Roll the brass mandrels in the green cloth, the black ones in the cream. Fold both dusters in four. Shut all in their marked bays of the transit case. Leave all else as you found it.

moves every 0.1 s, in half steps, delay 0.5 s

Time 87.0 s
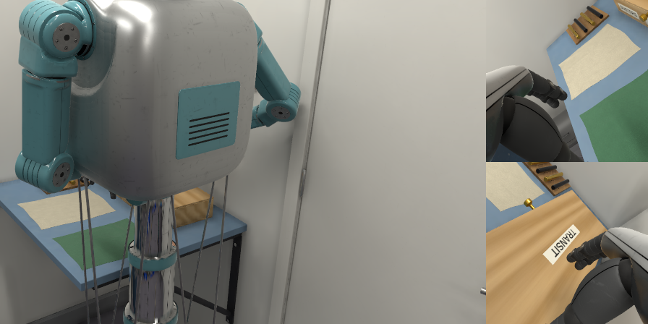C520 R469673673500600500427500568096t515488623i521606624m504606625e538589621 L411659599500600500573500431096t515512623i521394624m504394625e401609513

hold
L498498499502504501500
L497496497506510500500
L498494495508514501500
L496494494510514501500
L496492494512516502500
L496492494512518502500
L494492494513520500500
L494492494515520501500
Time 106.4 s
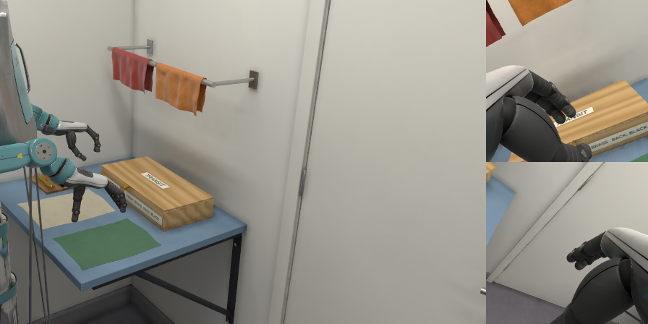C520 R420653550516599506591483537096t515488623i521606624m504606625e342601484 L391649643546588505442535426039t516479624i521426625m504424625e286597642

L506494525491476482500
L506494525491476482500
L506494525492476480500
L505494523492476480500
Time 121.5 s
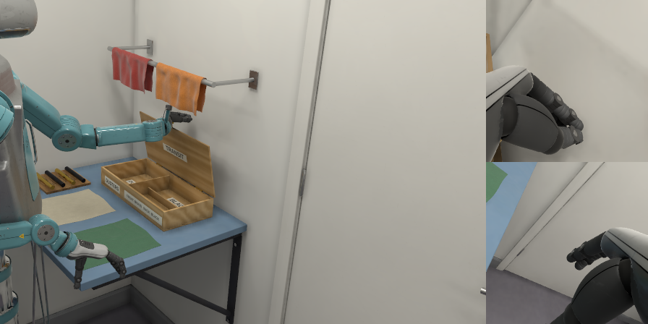C520 R420703550516599506591483537096t515488623i521606624m504606625e333648495 L462639726583510555555500416000t515458624i521449626m504450625e370638654

R501500504500498500500 L492500506498498499500 B500500497
R502500507 L485500512 B500500494
R501500509500496500500 L482500515500496500500 B500500492
R502500513500496500500 L476500519500494500500 B500500490
R503500516500494500500 L469500521500494500500 B500500487
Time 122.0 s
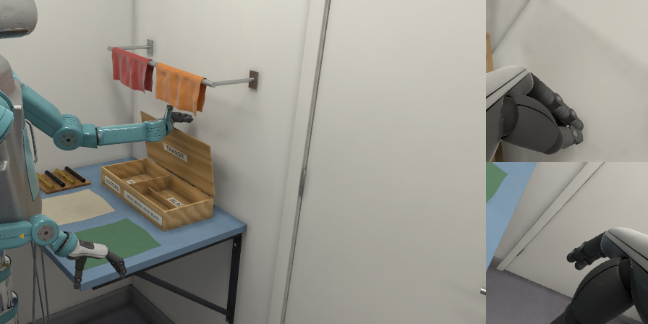C520 R420703550516599506591483537096t515488623i521606624m504606625e333648495 L463639726583510555555500416000t515458624i521449626m504450625e371637654

R502500518500494500500 L466500524500494500500 B500500485
R502500518500494500500 L460500528500492500500 B500500484
R503500520500492500500 L457500532500492500500 B500500482
R505500523500492500500 L455500533500492500500 B500500480
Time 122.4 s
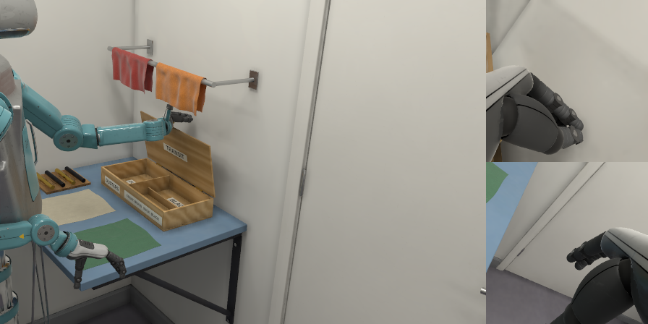C520 R420703550516599506591483538096t515488623i521606624m504606625e333648495 L463639726583510555555500417000t515458624i521449626m504450625e371638654

R504500525500492500500 L449502535500492500500 B500500479
R503500527500490500500 L449500537502490501500 B500500479
R502500524500490500500 L448500539500490500500 B500500478
R504500525500490500500 L446500538500490500500i500502499 B500500477
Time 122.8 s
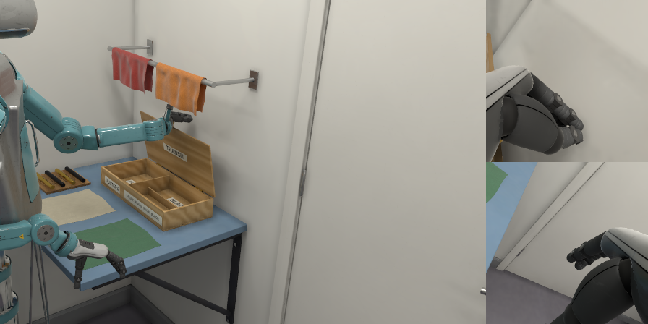C520 R420703551516599506591483537096t515488623i521606624m504606625e333650496 L463639726583510555555500417000t515458624i521449626m504450625e370640655

R503500527500490500500 L446500538500490500500e466508520 B500500477
R503500527500490500500 L446500538500490500500e467506522 B500500478
R504500525502492501500 L449500537500490500500 B500500478
R503500522502492501500 L452500534500492500500 B500500479
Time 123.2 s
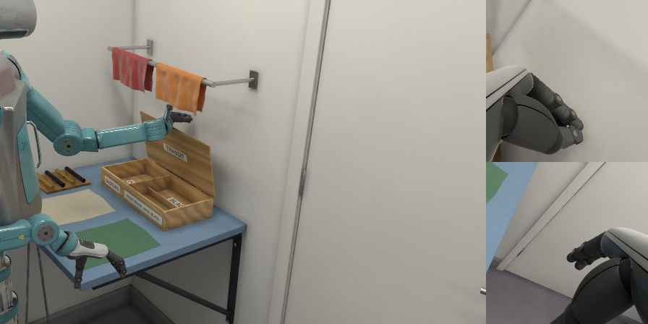C520 R420703551516599506591483538096t515488623i521606624m504606625e332652497 L463639727583510555555500417000t515458624i521449626m504450625e370643656

R503500522500492500500 L455500533500492500500 B500500480
R503500522500492500500 L457500532500492500500 B500500482
R503500520500494500500 L460500528500492500500 B500500483
R502500518500494500500 L465500526500492500500 B500500485
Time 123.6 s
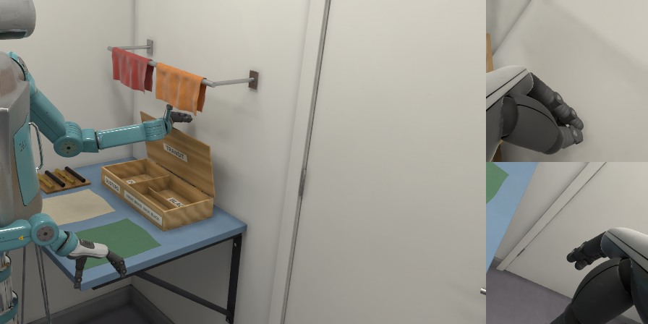C520 R420703551516599506591483538096t515488623i521606624m504606625e331654498 L462639727583511555555500417000t515458624i522448626m504450625e370644658

R501500515500494500500 L471500522500494500500 B500500487
R502500511500496500500 L477500517500496500500 B500500490
R503500510500496500500 L480500514500496500500 B500500492
L486500510 B500500494
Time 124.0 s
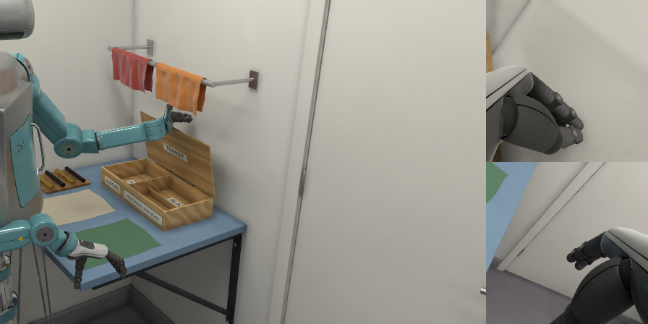C520 R421703551516599506591483538096t515488623i521606624m504606625e330655499 L463639727583511555555500417000t515458624i522448626m504450625e369646659

R501500503 L494500506i500503499
R499500502
hold
L500500500i499503499
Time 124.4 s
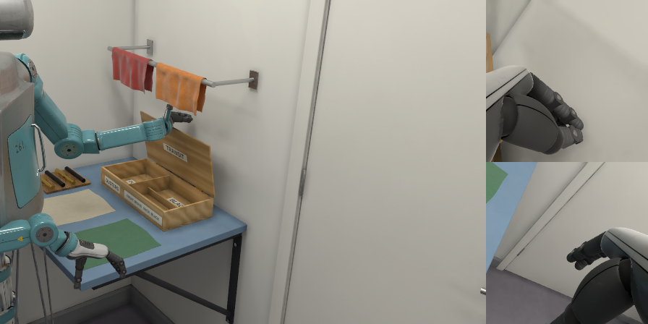C520 R420703551516599506591483537096t515488623i521606624m504606625e329656500 L463639726583511555555500417000t515458624i522448626m504450625e370647659

hold
hold
L500502500499496502500
L500502500499490502500
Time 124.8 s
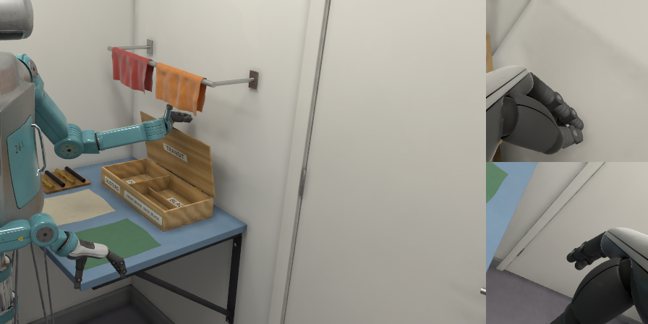C520 R420703551516599506591483538096t515488623i521606624m504606625e330656500 L462639727583511555555500417000t515458624i522448626m504450625e369647659

L499502502501484503500
L496502505501480504500
L491502507500476506500
L490502509500474506500
L491502507500476506500
L490500505501476504500
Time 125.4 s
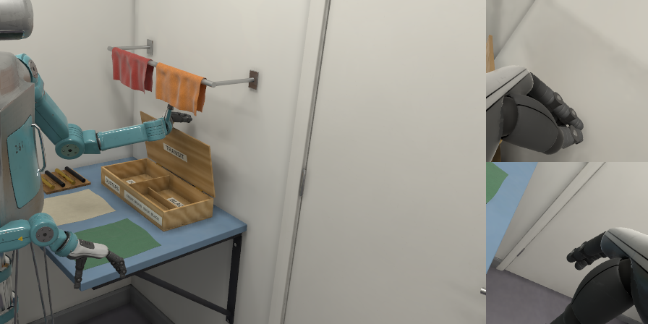C520 R420703551516599506591483538096t515488623i521606624m504606625e329656500 L462639727581512558558500419000t515458624i521448626m504450625e371647658

L492500506501480504500
L494502504499486504500
L497502503499492502500
hold
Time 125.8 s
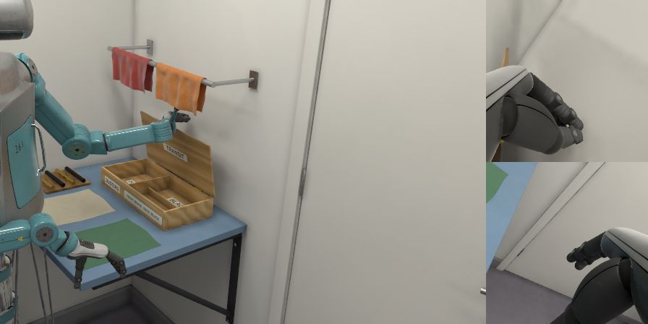C520 R420703551516599506591483538096t515488623i521606624m504606625e329656500 L460640729569514571571503430000t515458624i521448626m504450625e378645656

L500500500
hold
Li500501500
Lt511494498i501491502m500496502
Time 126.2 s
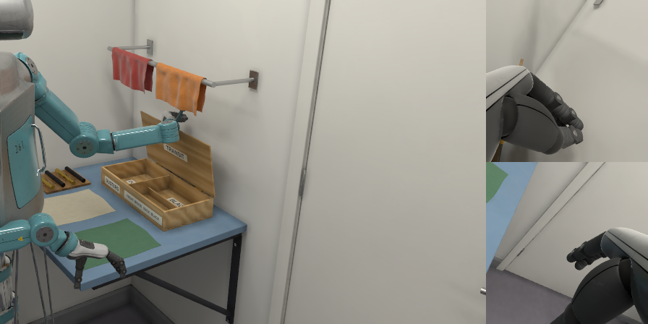C520 R420703551516599506591483538096t515488623i521606624m504606625e329656500 L458640730558516580580505440000t515458624i521448626m504450625e384642654

Lt533481490i504456501m499473507
Lt545468477i507425486m499432502
Lt538457464i504422471m500411483
Lt512454457m502429476
Lt500468468i499477481m502462478
Lt492481483i500492492m501487489
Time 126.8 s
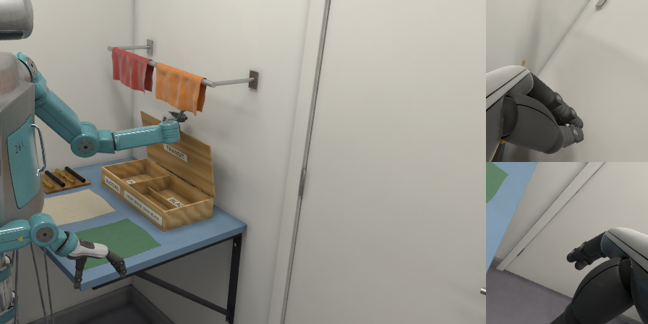C520 R420703551516599506591483538096t515488623i521606624m504606625e329656500 L458640731557516580581506441000t519456624i522443627m504448626e384642654

Lt497493493i500496495m500492492
Lt496497499i500497496m500494493
L503500503t497499501m500496495
L506498506499498502500t497499501
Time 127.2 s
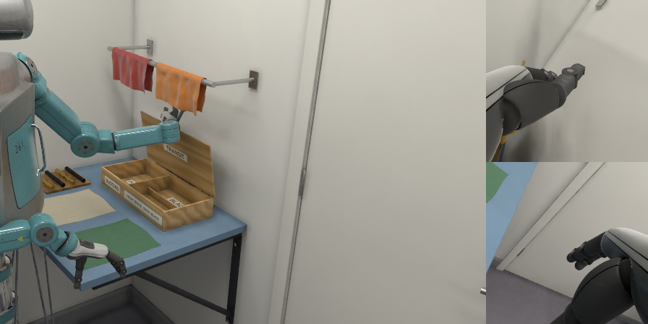C520 R420703551516599506591483538096t515488623i521606624m504606625e329656500 L458640731557516580581506441032t564408585i527364605m504358613e384642654

L508498507
L510500508497498501500
L507500509t502501500
L507500509499500504500t501501500
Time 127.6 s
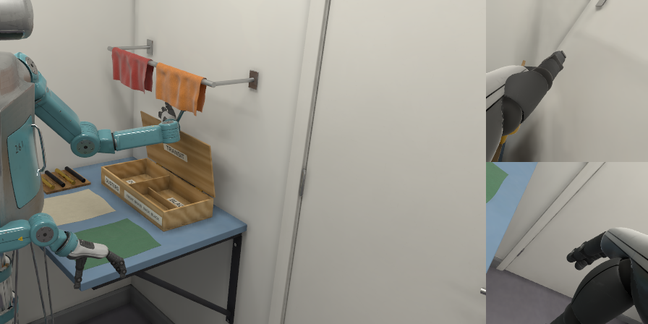C520 R420703551516599506591483538096t515488623i521606624m504606625e329656500 L458640731557516580581506441027t557396574i526360601m504348603e384642654

L508500507t501500500
L508500507499498502500t499500500
L508500507499498502500
L510500508499498502500
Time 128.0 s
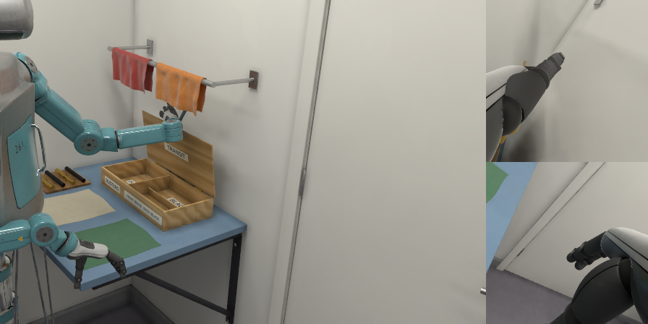C520 R420703551516599506591483538096t515488623i521606624m504606625e329656500 L459640732556518581582506442027t555396574i526360601m504347602e387640654

L508500507
L508500507497498501500
L508500507497498503500
L508500507
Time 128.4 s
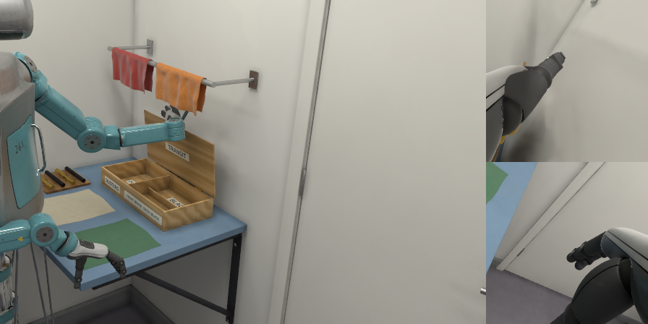C520 R420703551516599506591483538096t515488623i521606624m504606625e329656500 L461640734555519581582507443028t556396574i526360601m504347602e389638655

L508502507499500502500
L508500507499500504500
L508500507499498504500
L508500507
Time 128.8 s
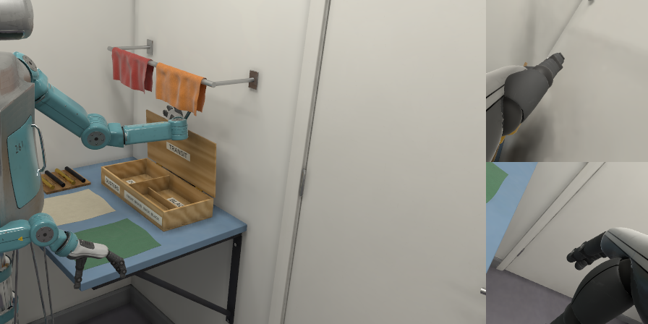C520 R420703551516599506591483538096t515488623i521606624m504606625e329656500 L463640736554521582583508444028t555396574i526360601m504347602e392635655

L508502507499498502500
L508502507
L508502507499500502500
L507500509499500502500
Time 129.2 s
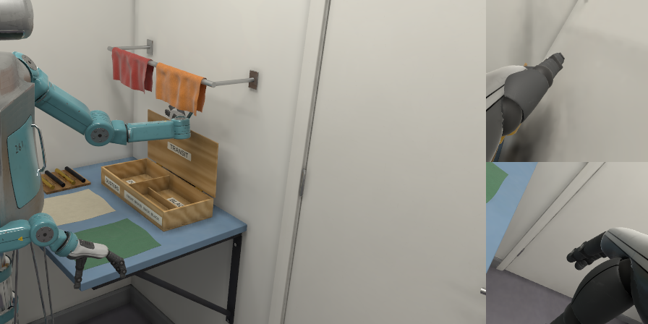C520 R420703551516599506591483538096t515488623i521606624m504606625e329656500 L464640737553523582583509444028t555396574i526360601m504347602e395632656

L507502509497498503500
L508502507
hold
L502500501
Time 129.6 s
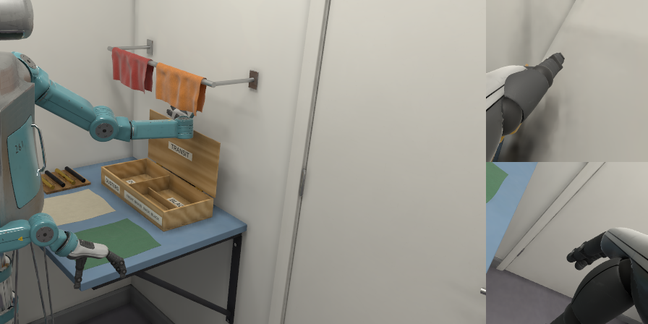C520 R420703551516599506591483538096t515488623i521606624m504606625e329656500 L466641739551524582583510445028t555396574i526360601m504347602e398628656

hold
hold
hold
hold
